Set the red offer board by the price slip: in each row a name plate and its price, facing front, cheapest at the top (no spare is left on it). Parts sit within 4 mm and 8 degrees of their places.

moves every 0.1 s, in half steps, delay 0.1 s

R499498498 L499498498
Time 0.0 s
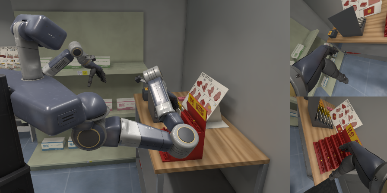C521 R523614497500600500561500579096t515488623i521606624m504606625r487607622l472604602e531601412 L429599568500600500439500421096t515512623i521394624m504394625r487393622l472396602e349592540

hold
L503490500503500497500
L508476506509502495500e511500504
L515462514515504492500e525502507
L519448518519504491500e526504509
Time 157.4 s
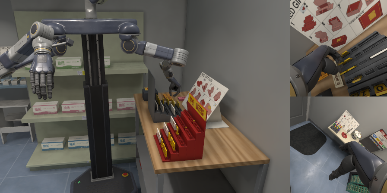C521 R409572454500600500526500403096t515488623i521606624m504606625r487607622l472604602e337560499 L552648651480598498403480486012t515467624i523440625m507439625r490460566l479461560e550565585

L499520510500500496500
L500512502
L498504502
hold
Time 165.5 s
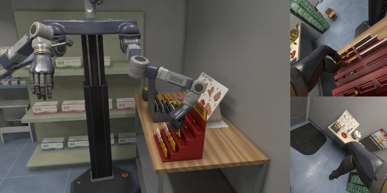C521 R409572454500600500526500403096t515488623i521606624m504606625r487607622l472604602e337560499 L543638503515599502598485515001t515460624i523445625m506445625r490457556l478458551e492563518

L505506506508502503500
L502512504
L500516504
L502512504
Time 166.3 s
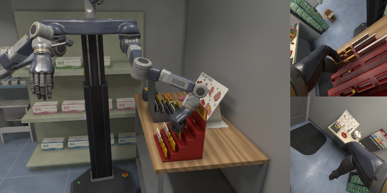C521 R409572454500600500526500403096t515488623i521606624m504606625r487607622l472604602e337560499 L545642503514599506598486513001t515460624i523445625m506445624r490457556l478458551e496566519

L500508504
L500506502
hold
hold
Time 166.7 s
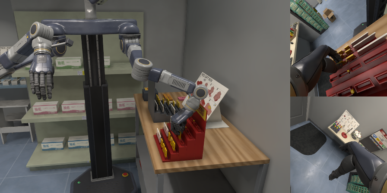C521 R409572454500600500526500403096t515488623i521606624m504606625r487607622l472604602e337560499 L545643503514599506598486513001t515461624i523445625m506445624r490457556l478458551e496566519

hold
Lt500496499i500503499m500502499
Lt500499500i500501500m500501500
L500496502t500501500i500498500m500498500
Lt500502500i500497500m500497500
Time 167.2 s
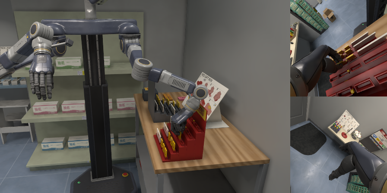C521 R409572454500600500526500403096t515488623i521606624m504606625r487607622l472604602e337560499 L545643503514599506598486513003t515462624i523444626m506444625r490457556l478458551e496566520

L498496502t500503500i500496500m500496500
L498494502e502492500
L496480504500498500500t500503500m500499500r500500503l500501501e498484496
L495464511500492500500r500502506l501502505e489482493
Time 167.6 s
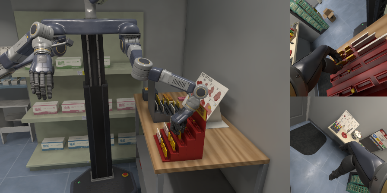C521 R409572454500600500526500403096t515488623i521606624m504606625r487607622l472604602e337560499 L545642503514599506598485514010t514465624i523440626m506440625r490457556l478459551e496566519

L490454523500480498500m500500501r500501504l500501504e479478488
L489450535500468498500m500499501r500503504l500501503e473470486
L487450549500458500500r500502504l500500502
L486452562502450500500
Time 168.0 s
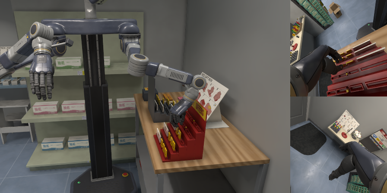C521 R409572454500600500526500403096t515488623i521606624m504606625r487607622l472604602e337560499 L543632509514599508594485531012t514466624i523440626m506440626r490460562l478460555e491560517

L487458572502448498500l501500502
L487466580500446498500r500499502e487476495
L486478590500446500500l500500502e500482498
L489488599500446500500l500500502e514488501
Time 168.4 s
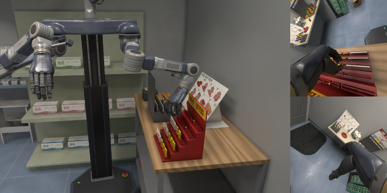C521 R409572454500600500526500403096t515488623i521606624m504606625r487607622l472604602e337560499 L540624525511599512574484566012t514466624i523440626m506439626r490460566l479461558e487555515

L494496605500446500500e528496503
L496500607500446500500e543502508
L498504609502446500500e553508513
L502504608502446500500e566512520
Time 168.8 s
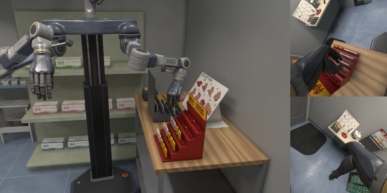C521 R409572454500600500526500403096t515488623i521606624m504606625r487607622l472604602e337560499 L538623548505599515541484590012t514466624i523440626m506439626r490459566l478461559e493553516

L504506608502446500500e577510527
L508506604500446500500
L511508601500446500500
L513512599502446502500
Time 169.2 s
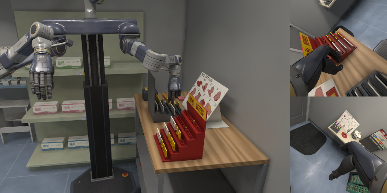C521 R409572454500600500526500403096t515488623i521606624m504606625r487607622l472604602e337560499 L540625573498599516496484599012t514466624i523440626m506439626r490459566l478461559e515557525

L517514595502446502500e580508559
L519516593502446500500e574504561
L520518590502446500500e566506566
L520520589502446500500e558506567
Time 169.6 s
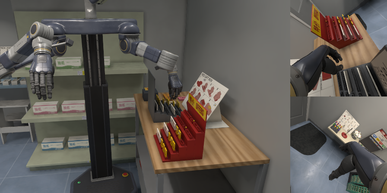C521 R409572454500600500526500403096t515488623i521606624m504606625r487607622l472604602e337560499 L543628591491598515461483591012t514466624i523440626m506439626r490459566l478461559e528559536

L522522584502446500500e548508566
L520524585502446500500e542506564
L518526583500446500500e538504563
L517526579500446500500e532502559
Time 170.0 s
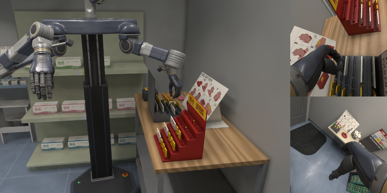C521 R409572454500600500526500403096t515488623i521606624m504606625r487607622l472604602e337560499 L548634611484598509425482563012t514466624i523440626m506439626r490459566l478461559e542561555

L517526577502446500500e523504552
L515528575504446498500e519502548
L511530573504446498500e517500549
L511530573504446498500
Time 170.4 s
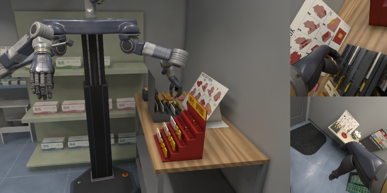C521 R409572454500600500526500403096t515488623i521606624m504606625r487607622l472604602e337560499 L551640626482598504407482532012t514466624i523440626m506439626r490459566l478461559e546561565

L510528567504450500500
L508528560502454500500
L504528548502464498500e504506526
L503526536504472498500e502506520
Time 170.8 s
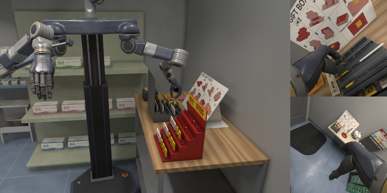C521 R409572454500600500526500403096t515488623i521606624m504606625r487607622l472604602e337560499 L554647640482598498402482494012t514466624i523440626m506439626r490459566l478461559e549563576

L502522522502484500500e501506510
L501520508502494500500e498508504
L498512504
L498504502500500500500
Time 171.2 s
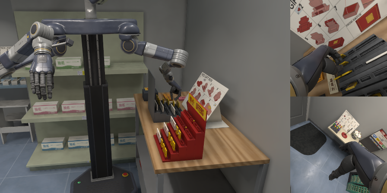C521 R409572454500600500526500403096t515488623i521606624m504606625r487607622l472604602e337560499 L554652643483598498403482486012t514466624i523440626m506439626r490459566l478461559e549564578

hold
hold
L498512502
L500524502
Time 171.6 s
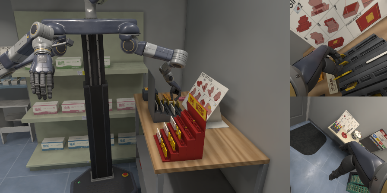C521 R409572454500600500526500403096t515488623i521606624m504606625r487607622l472604602e337560499 L554652643483598497403482486012t514466624i523440626m506439626r490459566l478461559e549565578

L498528502
L498526500
L498516500
hold
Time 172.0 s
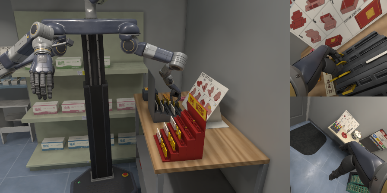C521 R409572454500600500526500403096t515488623i521606624m504606625r487607622l472604602e337560499 L554658643482598497403482486012t514466624i523440626m506439626r490459566l478461559e548568579

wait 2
Lt501495500i500506500m501506500
hold
Lt500495500i500506500m500506500
Lt500499500i500505500m500504500
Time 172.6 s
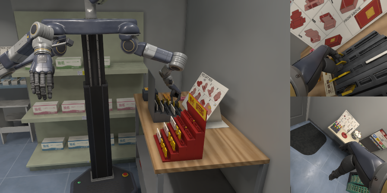C521 R409572454500600500526500403096t515488623i521606624m504606625r487607622l472604602e337560499 L554658643483598497403482486004t515463624i523444626m507444626r490459566l478461559e548569579

Lt500495498i500503498m499502498r500500499
Lt501490496i499504497m499503497r500500497l501500498
Lt501487495i499504497m499504497
Lm500505498r500500497l501499497
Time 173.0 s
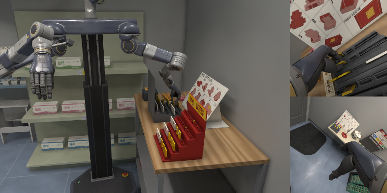C521 R409572454500600500526500403096t515488623i521606624m504606625r487607622l472604602e337560499 L554658643483598497403482486002t515462624i524446625m506445625r490459565l478461559e548569579

Lt501490497i499506498r500500497
Lt501491497r500500497l500500498
L500490500500502500500r500500497l500500498
L502474498500504498500e505482493
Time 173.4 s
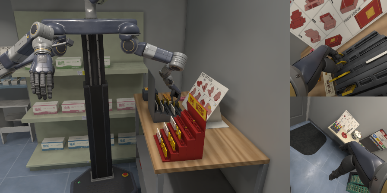C521 R409572454500600500526500403096t515488623i521606624m504606625r487607622l472604602e337560499 L554658643483598497403482486001t515461624i524445625m506445625r490460562l479460556e548569579

L501458488500512498500r500499497l500499498e505476489
L499446470500526496500e502476476
L496442452500538496500r500499497l500499498e499478466
L490440441497546494500e496482460
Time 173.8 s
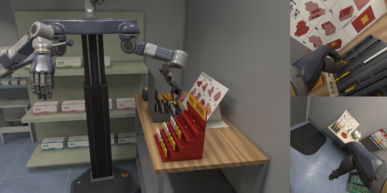C521 R409572454500600500526500403096t515488623i521606624m504606625r487607622l472604602e337560499 L555650640484599500401484496001t515461624i524446625m506445625r490459558l478459553e548565576

L486442431497552494500e492486457
L483446425498556496500r500499499l500500499e489484451
L480452419498556496500e485486443
L478454414498556498500e476490438
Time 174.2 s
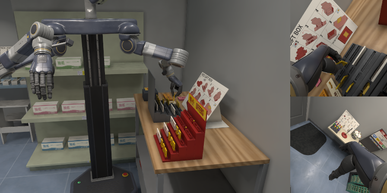C521 R409572454500600500526500403096t515488623i521606624m504606625r487607622l472604602e337560499 L552638625489599505406488533001t515461624i524446625m506445625r490458556l478458552e547561566

L475458408500556498500e467490427
L473464404500554498500e459490421
L473468402500554498500e448492416
L472470398500556498500e436490414
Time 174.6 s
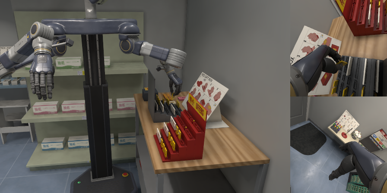C521 R409572454500600500526500403096t515488623i521606624m504606625r487607622l472604602e337560499 L548629605494599509428489568001t515461624i524446625m506445625r490458556l478459551e540559550

L472474396500556498500e426484413
L474476396500554498500e414484416
L478478396500554498500e404486423
L482480395500556498500e401480433
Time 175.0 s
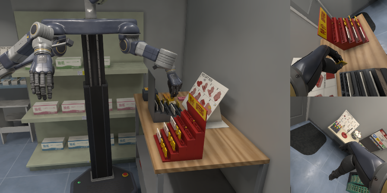C521 R409572454500600500526500403096t515488623i521606624m504606625r487607622l472604602e337560499 L543623582500599512461489592001t515461624i524446625m506445625r490458556l478459551e524556531

L486484395498554500500e402478443
L490488392498554500500e406484459
L494490394498554498500e413486468
L498492394498554498500e426488479
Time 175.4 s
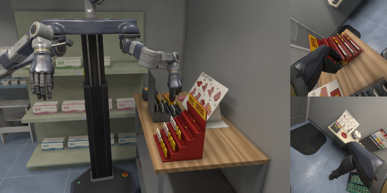C521 R409572454500600500526500403096t515488623i521606624m504606625r487607622l472604602e337560499 L540619558505599511502489599001t515461624i524446625m506445625r490458556l478459551e502552519

L500496394498554500500e438494486
L504498393498554500500e451498490
L506502393500554500500e465502495
L508506395500554500500e482502498
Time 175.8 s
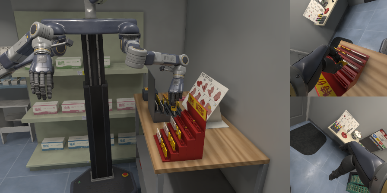C521 R409572454500600500526500403096t515488623i521606624m504606625r487607622l472604602e337560499 L540618534509599507542490590001t515461624i524446625m506445625r490458556l478459551e488550515

L510510397502554498500e492504499
L513512400502554496500e506512501
L513518406502554498500e518520504
L512526417502554498500e531524507
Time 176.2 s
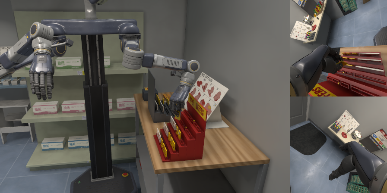C521 R409572454500600500526500403096t515488623i521606624m504606625r487607622l472604602e337560499 L542620511513599504575487565001t515461624i524446625m506445625r490458556l478459551e486552515

L510534431502552498500e533526509
L506542451504548498500e533530511
L501546472504540500500e531530511
L499544486502532500500
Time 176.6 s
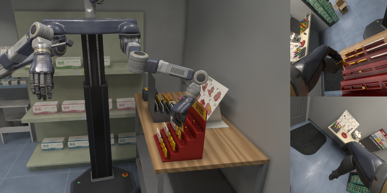C521 R409572454500600500526500403096t515488623i521606624m504606625r487607622l472604602e337560499 L544628495515599503594485531001t515461624i524446625m506445625r490458556l478459551e492557517

L500538496502520500500
L500528500
L500518502500502500500
L498508502
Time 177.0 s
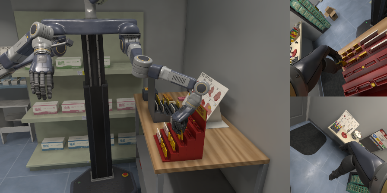C521 R409572454500600500526500403096t515488623i521606624m504606625r487607622l472604602e337560499 L544637493515599502598484515001t515461624i524446625m506445625r490458556l478459551e496563519

hold
hold
hold
L500502504496498502500
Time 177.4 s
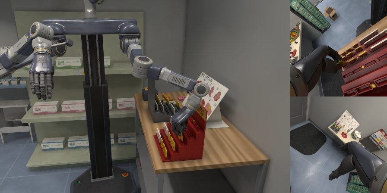C521 R409572454500600500526500403096t515488623i521606624m504606625r487607622l472604602e337560499 L544638493515599502598484514001t515461624i524446625m506445625r490458556l478459551e496563519

L503508506496496504500t502491497i498506498m500506497r499499500
L503514506498498504500
L502516504
L502512502
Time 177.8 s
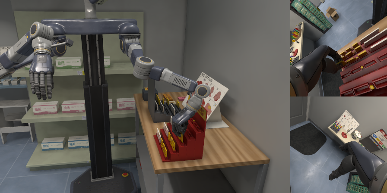C521 R409572454500600500526500403096t515488623i521606624m504606625r487607622l472604602e337560499 L545640493513599501598487516001t515461624i523446625m507445625r490457556l478459551e498564520

L504506502
L506504503
L504506504
L502508504
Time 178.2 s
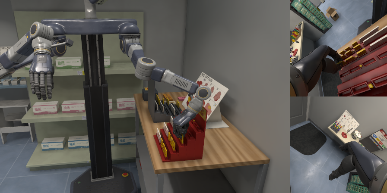C521 R409572454500600500526500403096t515488623i521606624m504606625r487607622l472604602e337560499 L546642493513599501598487516001t515461624i523446625m507445625r490457556l478459551e500565520

L500508504
L500506502
hold
hold
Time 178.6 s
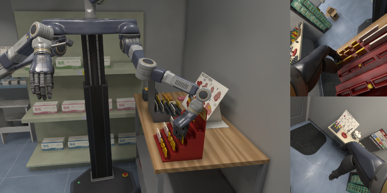C521 R409572454500600500526500403096t515488623i521606624m504606625r487607622l472604602e337560499 L546644493513599501598487516001t515462624i523446625m507446625r490457556l478459551e501566521

hold
Lt501495499i499503499m499502499
L500498504t501500500i500501500m500501500
L500496504t500501500i500498500m500498500
L498496502t500502500i500497500m501497500
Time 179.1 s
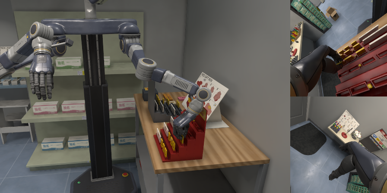C521 R409572454500600500526500403096t515488623i521606624m504606625r487607622l472604602e337560499 L546644493513599501598487516003t515463624i523445626m507445625r490457556l478459551e501566521

L498496502t500503500i500496500m500496500
L498494502m500497500
L496484504498496500500i500497500m500497500r500502503l500501501
L495474509498490498500m499498500r500501503l501502505
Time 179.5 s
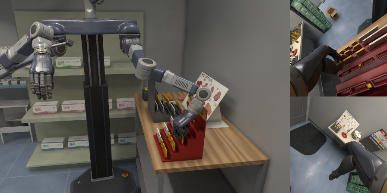C521 R409572454500600500526500403096t515488623i521606624m504606625r487607622l472604602e337560499 L546643493513599501598487516010t515466624i523441626m507441625r490457556l478459551e501566521

L489474515498478496500r500502506l501501504e468480485
L486476521497466494500t500501500r500500504e458480484
L482480528499452492500r500500502l500500502e448478483
L481480534499440492500r500500502
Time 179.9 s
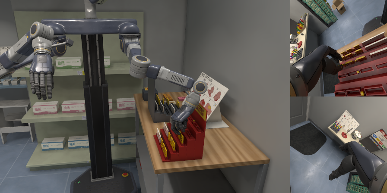C521 R409572454500600500526500403096t515488623i521606624m504606625r487607622l472604602e337560499 L544637497516599502592484536012t515467624i523440625m506439625r490459562l478460555e493562518

L479482538499432490500l500500502
L480482542499428488500r500500502
L480484544501426488500r500500502l501500502e431480496
L480486548501426490500e430472499
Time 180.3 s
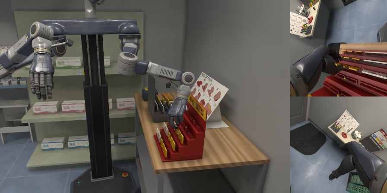C521 R409572454500600500526500403096t515488623i521606624m504606625r487607622l472604602e337560499 L540634505521597510560479577013t515467624i523440625m506439625r490459564l478460558e479558515

L483486550503426490500e432474502
L485488552505426491500r500501501l500501501e434482506
L487490551505426491500e437484510
L487492555505426491500e439480512
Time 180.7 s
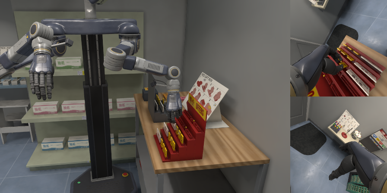C521 R409572454500600500526500403096t515488623i521606624m504606625r487607622l472604602e337560499 L536631516517596524508475596013t515467624i523440625m506439625r490460566l478461559e464553516

L489492559503426492500e449480513
L492496565503426494500e459484512
L496498569503426494500e469480509
L498498570503426494500e480474506
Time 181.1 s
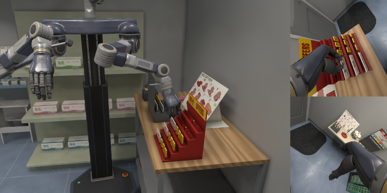C521 R409572454500600500526500403096t515488623i521606624m504606625r487607622l472604602e337560499 L533630531504594534448473581013t515467624i523440625m506439625r490460566l478461560e452548518

L499500574503426494500e492474505
L501500578503426494500e506472499
L503502580503426494500e518470494
L505502580503426492500e531472493
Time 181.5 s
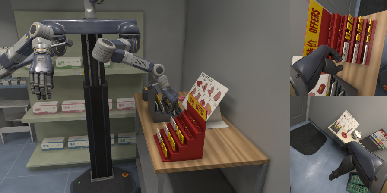C521 R409572454500600500526500403096t515488623i521606624m504606625r487607622l472604602e337560499 L533630546491593534415475546013t515467624i523440625m506439625r490460566l478461560e451543519

L508502582503426492500e545472490
L508502582501426492500e553474487
L508502582501426490500e557482489
L507502576503430490500
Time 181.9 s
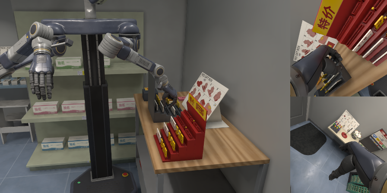C521 R409572454500600500526500403096t515488623i521606624m504606625r487607622l472604602e337560499 L534630563479594527402480492013t515467624i523440625m506439625r490460566l478461560e460538516

L504502546503456494500
L504500518
L500500504
hold
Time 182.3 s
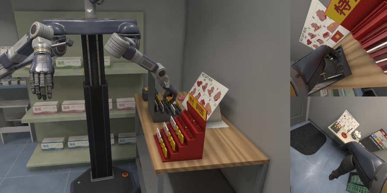C521 R409572454500600500526500403096t515488623i521606624m504606625r487607622l472604602e337560499 L534630570476594522407485467013t515467624i523440625m506439625r490460566l478461560e467537515

L501500506500496500500
L503500534502468496500
L506500562503440490500
L509500572505428487500e537550493
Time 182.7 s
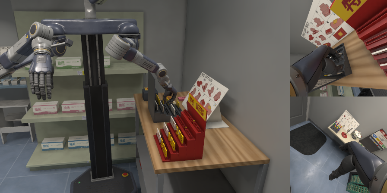C521 R409572454500600500526500403096t515488623i521606624m504606625r487607622l472604602e337560499 L535630575475595519413487452013t515467624i523440625m506439625r490460566l478461560e468539515

L508498570507426489500e544550496
L506498568509426489500e548552500
L504498564509426489500e555554505
L502498560511426491500e563550510
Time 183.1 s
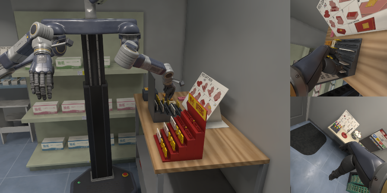C521 R409572454500600500526500403096t515488623i521606624m504606625r487607622l472604602e337560499 L536630589475596511451497413013t515467624i523440625m506439625r490460566l478461560e478550514

L501498558513426493500e572540513
L499500556514426495500
L499500556512426497500
L497502556512428497500e594530537
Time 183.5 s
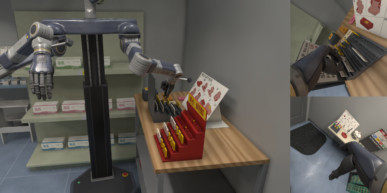C521 R409572454500600500526500403096t515488623i521606624m504606625r487607622l472604602e337560499 L536630601475597506506507400013t515467624i523440625m506439625r490460566l478461560e494559517

L497504556514428497500e595524545
L497508556514426499500e598524557
L495512559514426499500e597522569
L496514563514428499500e594520582
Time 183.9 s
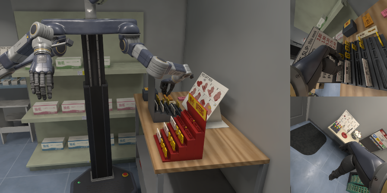C521 R409572454500600500526500403096t515488623i521606624m504606625r487607622l472604602e337560499 L535631613475597502558517420013t515467624i523440625m506439625r490460566l478461560e515565528

L496518565514428501500e589520594
L496522569516428501500e584520609
L496524569516428503500e573516618
L496526567514432503500e559514621
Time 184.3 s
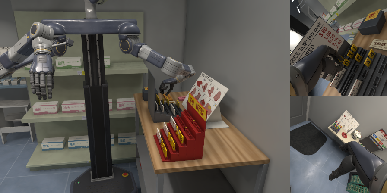C521 R409572454500600500526500403096t515488623i521606624m504606625r487607622l472604602e337560499 L535636627474596499590524465013t515467624i523440625m506439625r490460566l478461560e535570548

L496528561512440503500e543512617
L494526549510452503500e527512600
L495524537508464503500e516510581
L498522522504478502500
